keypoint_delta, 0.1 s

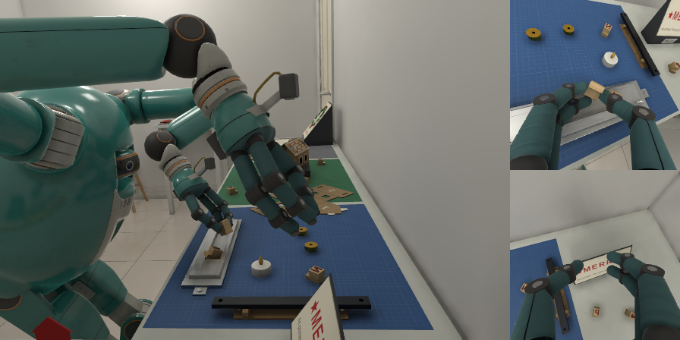R 43 152 377, 52 79 -33, -38 -13 -92, 33, tips 0 -26 145, 12 25 147, -12 25 147. L -96 316 723, 57 69 -44, -41 -23 -88, 11, tips 0 14 145, 12 -17 147, -12 -12 145. Base. Camera 379, -2 26 96, 100 6 0

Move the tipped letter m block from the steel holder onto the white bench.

R500499500502501504498500496t500500500i500500499m500500499 L517494506498499498479504477t500495498i500508498m500500500
